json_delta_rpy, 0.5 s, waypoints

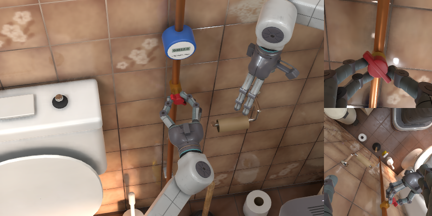R 369 -428 1113, 0 0 -100, 0 100 0, 126, tips 0 -75 146, 12 74 147, -12 74 147. L 559 -373 957, 71 -71 -1, 71 70 -5, 24, tips 0 22 145, 12 -24 146, -12 -13 147. Camera 138 339 2200, 30 -45 -84, -82 -58 2

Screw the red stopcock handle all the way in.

{"right": {"position": {"x": 0.0, "y": 0.2, "z": 0.0}, "rotation": {"roll": -0.1, "pitch": 0.0, "yaw": 0.0}}, "left": {"position": {"x": 0.1, "y": 0.3, "z": 0.0}, "rotation": {"roll": -0.1, "pitch": -0.5, "yaw": 0.0}, "grip": 0.02, "thumb": {"thumb_x": 0.0, "thumb_y": -33.7, "thumb_z": -16.9}, "index": {"index_x": 0.0, "index_y": 27.2, "index_z": -10.4}, "middle": {"middle_x": 0.0, "middle_y": 24.2, "middle_z": -12.9}}}
